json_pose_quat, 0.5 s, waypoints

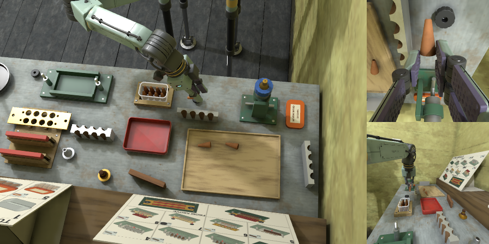R 614 114 92, 0 37 -93, -100 -9 -3, 19. Camera 1135 264 1130, -37 -15 -92, -21 97 -8
{"arm": {"position": [0.614, 0.114, 0.092], "rotation": [0.139, -0.726, 0.661, 0.129], "gripper": 0.019}}

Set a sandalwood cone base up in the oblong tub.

{"arm": {"position": [0.596, 0.057, 0.043], "rotation": [0.146, -0.713, 0.668, 0.155], "gripper": 0.017}}
